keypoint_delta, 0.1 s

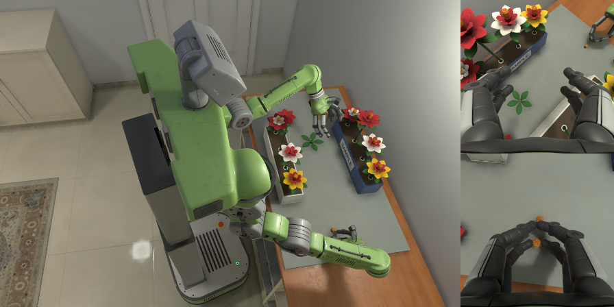R 469 1268 400, -17 78 60, 96 1 27, 0, tips 18 -8 145, 18 7 144, -18 13 147, -18 -15 146. L 439 1042 798, 49 78 -38, -60 0 -80, 85, tips 18 51 147, 18 -51 147, -18 -51 147, -18 51 147. Base. Camera 1314, 2 85 53, 100 -2 0

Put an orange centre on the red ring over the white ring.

R494471510505500501505500500t500500500i500499500m500492497r500508498 L500500500497500496502500503t500500500i500500500m500500500r500501500 B500500500
